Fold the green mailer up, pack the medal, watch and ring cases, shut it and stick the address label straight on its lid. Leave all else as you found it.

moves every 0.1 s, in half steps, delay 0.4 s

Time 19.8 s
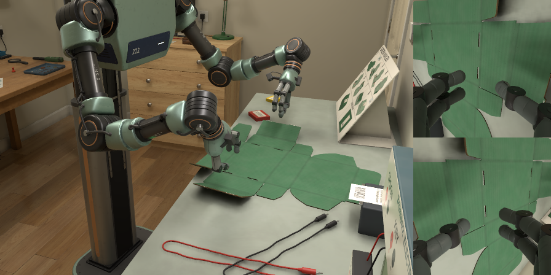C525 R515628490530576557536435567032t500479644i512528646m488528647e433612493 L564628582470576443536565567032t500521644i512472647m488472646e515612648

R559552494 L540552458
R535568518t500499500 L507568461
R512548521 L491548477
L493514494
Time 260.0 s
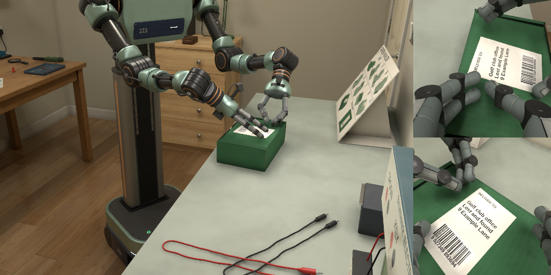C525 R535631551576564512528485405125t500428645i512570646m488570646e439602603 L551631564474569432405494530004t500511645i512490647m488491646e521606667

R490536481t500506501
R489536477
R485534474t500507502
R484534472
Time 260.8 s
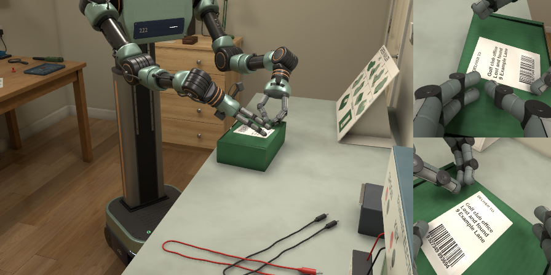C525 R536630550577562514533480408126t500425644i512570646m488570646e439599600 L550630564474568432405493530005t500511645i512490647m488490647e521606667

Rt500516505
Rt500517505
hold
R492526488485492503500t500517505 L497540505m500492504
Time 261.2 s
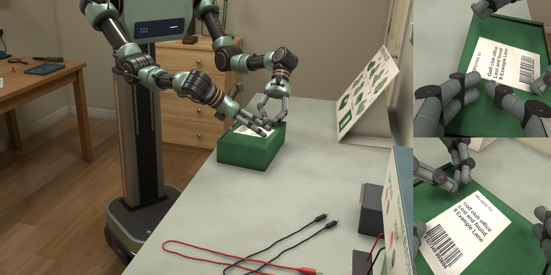C525 R536631549577562514532481407126t500423643i512570646m488570646e438599599 L550630564474568432405493530005t500511645i512490647m488490647e521606667

R498516498485488503500 L497526503509496504500
R503502503485486501500t500517504 L497514503509494504500m500492504
R505488503486488499500 L497502503507494504500
R503466503488492499500 L495490503503492503500
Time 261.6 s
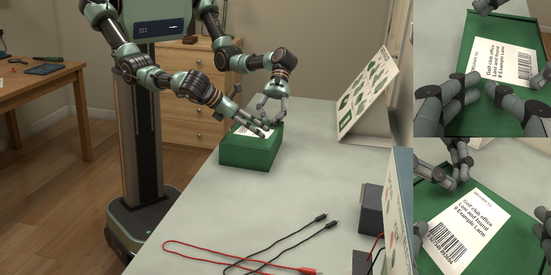C525 R534630548577562514533481407126t500426644i512570646m488570646e438599599 L549631564474568432405493530004t500511645i512490647m488490646e521606667

R497442503492494498500t500505501 L493478503502492500500
R462446496500506500500t500491498 L495472503500494500500m500496501
R411474478509526504500t500487497 L495476503m500504498
R377496471515540507500 L496484501m500506497
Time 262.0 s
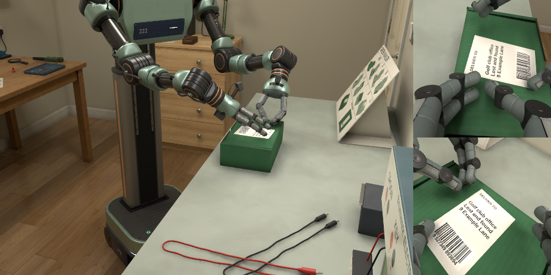C525 R535629549575564517540478411113t500440648i512570646m488570646e440598599 L549630564475570434404490526005t500511645i512490647m488488648e519607667

R367500473516542510500 L494488499500502498500m500506497
R365498480516540512500 L494492499i500499500m500503498
R367496491516538512500t500499500 L492494498499504496500
R369494502513534513500 L488496497497506495500t500501500m500499500
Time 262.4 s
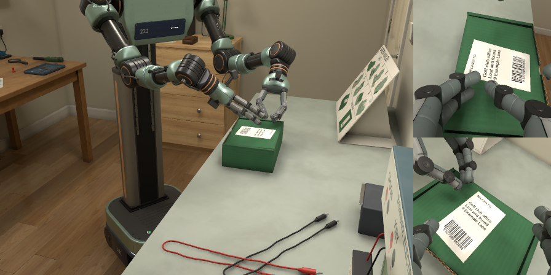C525 R523621546575566511530481406120t500433647i512570646m488570646e430606601 L549626564477570433403490522007t500511645i512490647m488485649e518607666

R369492510511532515500 L486498497497506495500i500499500m500499500
R382490515509528514500t500503501i500498501m500498501 L486498497497506493500t500502500i500498500m500498500
R408492517508520512500t500507502i500495502m500495502 L488498497499506494500m500499500
R438494513506514510500t500502500i500499500m500499500 L489500495499506496500m500499500
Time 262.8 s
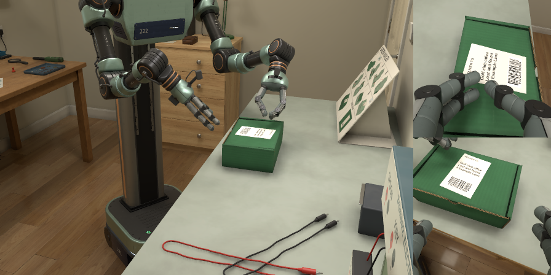C525 R494620543570571496502494400124t500429646i512570646m488570646e408615602 L548624563477571433403492525005t500511645i512489647m488490646e518606666

R467496509503508507500t500502500i500498500m500498500 L491500496497504495500t500501500m500499500
R484498507t500499499i500499499m500499499 L490500498497504495500t500501500i500499500
R489498506502502502500t500502499i500497499m500497499 L488500497499506494500m500499500
R489498506t500503499i500497499m500496499 L488498497499506494500t500501500i500498500m500498500
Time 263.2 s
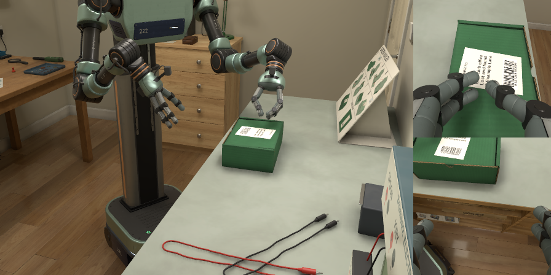C525 R471618546562578489483499401117t500433647i512567648m488567648e388616601 L545624562477571433404497529008t500513645i512488647m488488647e516606665

R489498504i500496500m500496500 L488498497497506495500t500501500i500499500
R491498504500500502500t500503500i500495500m500495500 L488498497497506495500t500502500i500498500
R493498505500502502500t500503500i500495500m500495500 L488498497497506493500i500499500
R493498505t500508500i500495500m500495500 L488498497499506494500i500499500m500499500
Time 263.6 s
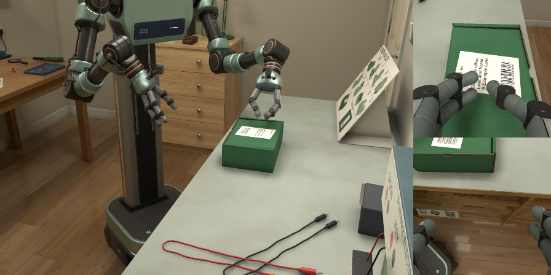C525 R467618547559580488480500402113t500434646i512565647m488565647e384615601 L543624561477571433406501533010t500514645i512487647m488487647e514606664

R493498505t500503500i500495500m500495500 L488500497499506496500i500499500
R493498505500502502500t500507500i500495500m500495500 L489500495497506495500t500501500m500498500
R493498505t500501500i500495500m500495500 L488500497497506495500i500499500m500499500
R495496505t500507500i500495500m500495500 L488498497499506496500t500502500i500498500m500498500
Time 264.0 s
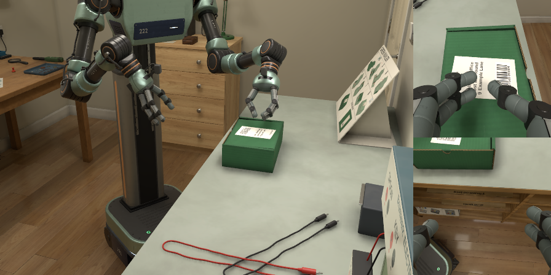C525 R465618547558580487479499402104t500438646i512559646m488559646e382614601 L540624560477571433407506537013t500516645i512485647m488486647e512606663

R495496505502500500500t500501500i500495500m500495500 L488496497499506494500m500499500
R493498505t500508500i500495500m500494500 L488496497497504493500m500499500
R493498505500502502500t500502500i500495500 L488498497497504495500m500499500
R493498505500502502500t500508499i500495500m500495500 L488500497497506495500t500501500i500499500
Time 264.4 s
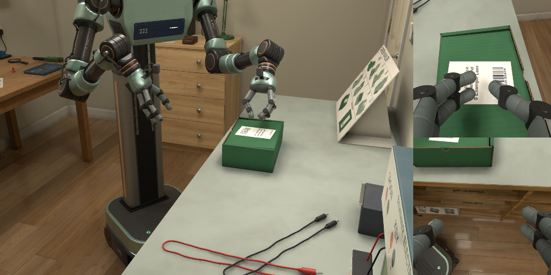C525 R464618548558581487478499402092t500444646i512554646m488553646e381614601 L538624559477571433409509541016t500517645i512484647m488484647e510606662

R494498507t500501499i500495500m500496500 L488498497497506495500m500499500
R493498505t500508500i500495500m500495500 L488498497499506494500t500502500i500498500m500498500
R493498505500502500500t500502500i500495500m500495500 L489498495499506494500t500501500
R493498505t500508500i500495500m500495500 L489498495497506495500t500501500
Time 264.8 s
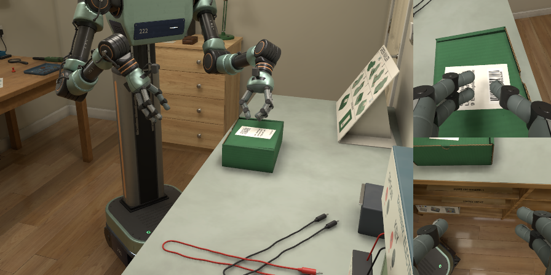C525 R462618548557581487477500403081t500450646i512548646m488547646e379614600 L535624558477571433412514545018t500518645i512483647m488483647e508606661

R493496505500502502500t500503500i500495500m500495500 L488498497497506495500t500501500
Rt500505500m500497500 L492498500499504496500
Ri500497500m500497500 L496498501
Rt500502500i500499500m500499500
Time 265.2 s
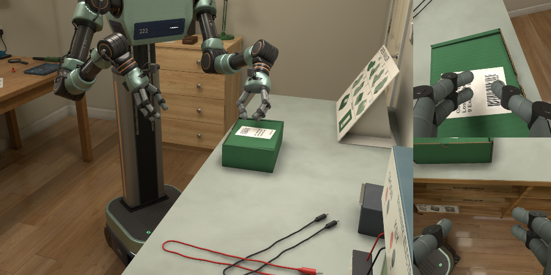C525 R461618549556581486477500403069t500456645i512542646m488542646e377613600 L533624556477571433414518549022t500520645i512481647m488481647e506606661

hold
R499498504
L504510501500496500500
L510532494500490500500
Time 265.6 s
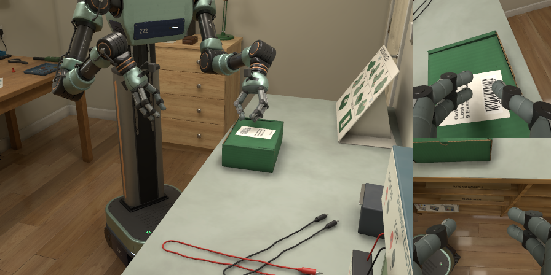C525 R460618549556582486476500403060t500461645i512538646m488538646e376613600 L531624556477571433416521550023t500521645i512481647m488481647e505606660

L511544494500490500500
L507542497
L502538502
L499540504
L499546506
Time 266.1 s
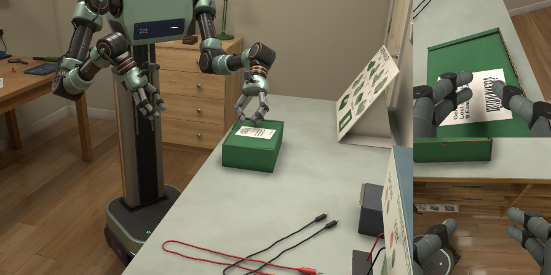C525 R460618549556582486476500403060t500461645i512538646m488538646e376613600 L532627555480571432414520547023t500521645i512481647m488481647e504606661

L501546504m500500501
hold
Lt500503502
Lt500504502m500502502
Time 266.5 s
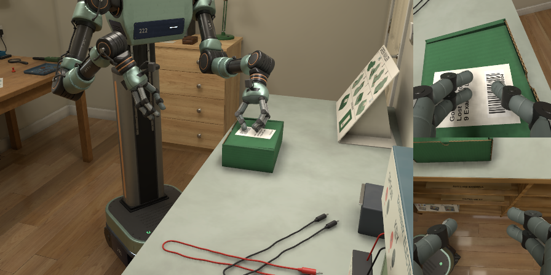C525 R459617550556582486476499403060t500461645i512538646m488538646e377613600 L533632554481569430413522545022t500519645i512481647m488480646e504607662

hold
L502534502m500503502
L502512502t500505503
L501490504506500501500t500505502
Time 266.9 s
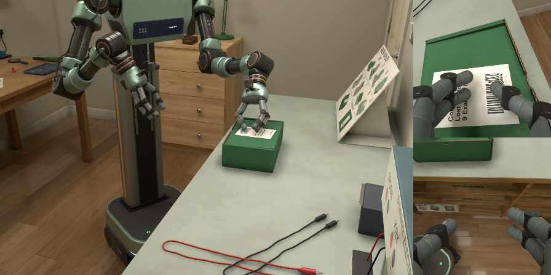C525 R459617550556582486476499403060t500461645i512538646m488538646e377613600 L533632554482569430413523544021t500518644i512481647m488479646e504608662

L499468504
L513458525501494504500
R496494507500500500500 L539468566502482509500t500499499m500499499
L559486597503474513500t500497499
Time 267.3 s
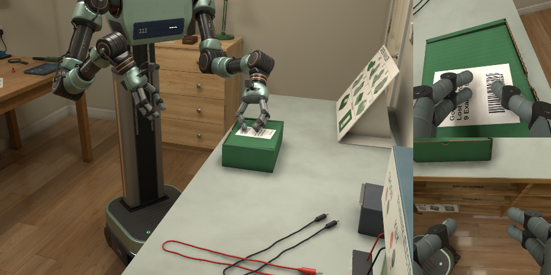C525 R460618549556582486476500403060t500461645i512538646m488538646e377613600 L533632554482571431413521545023t500521646i512481647m488482647e504607661

L565490606503474513500
L561490606506476511500
L554488606506476511500
L544486606506480510500
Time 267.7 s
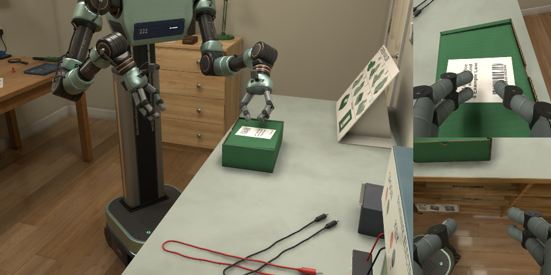C525 R460618549556582486476500403060t500461645i512538646m488538646e376613600 L539626562485571431409517537024t500523646i512481647m488482647e505609664

L537482611508482508500
L533480612511484506500
L528480613511488505500
L520480605511492505500t500507500i500492500m500492500
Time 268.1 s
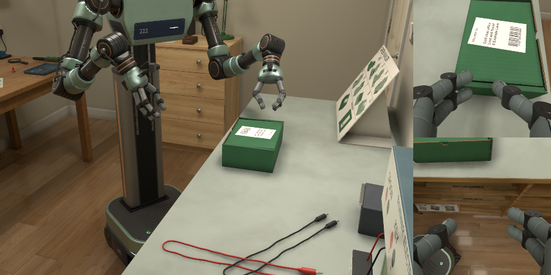C525 R460618549556582486476500403060t500461645i512538646m488538646e376613600 L553623588492573432402507518023t500521646i512481647m488481647e517618685

L511484588511494505500t500509500i500491500m500491500
L506488567512496503500t500506500i500493500m500494500
L503490550510498502500t500511500i500489500m500489500
L501492533t500511500i500488500m500488500
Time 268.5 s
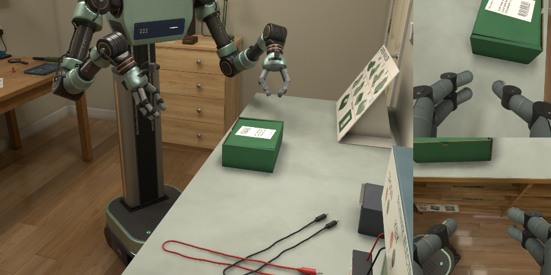C525 R460617549556582486476500403060t500461645i512538646m488538646e376613600 L560620609496577437400502509023t500521646i512481647m488481647e527618701

L499496514502500500500
hold
hold
hold
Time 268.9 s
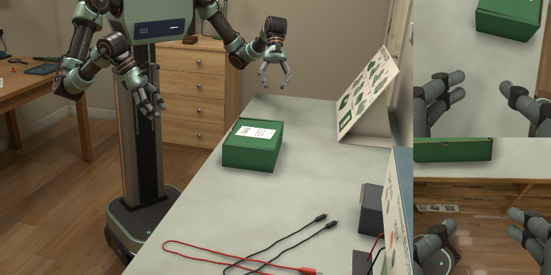C525 R460618549556582486476500403060t500461645i512538646m488538646e377613600 L561617624496582442400500507050t500534646i512467647m488467647e538612719

hold
hold
hold
hold
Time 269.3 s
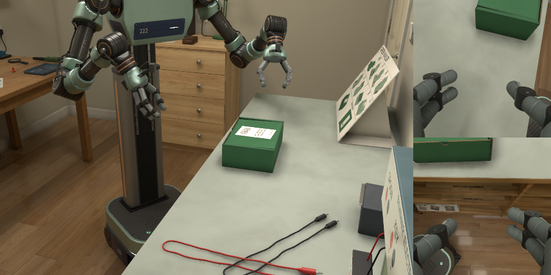C525 R460618549556582486476500403060t500461645i512538646m488538646e377613600 L561617624496582443400500507060t500539646i512462647m488462647e538612720

hold
hold
hold
hold
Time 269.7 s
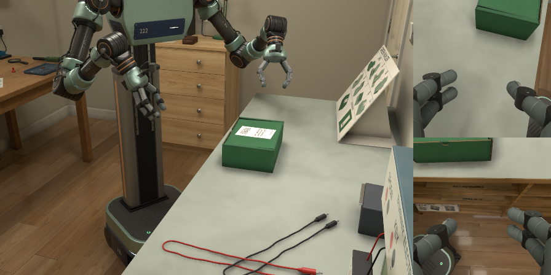C525 R460618549556582486476500403060t500461645i512538646m488538646e377613600 L561617624496582443400500507060t500539646i512462647m488462647e538612719

hold
hold
hold
hold
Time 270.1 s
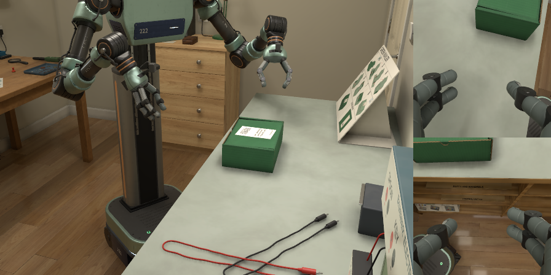C525 R460618549556582486476500403060t500461645i512538646m488538646e377613600 L561617624496582443400500507060t500539646i512462647m488462647e538612719

done
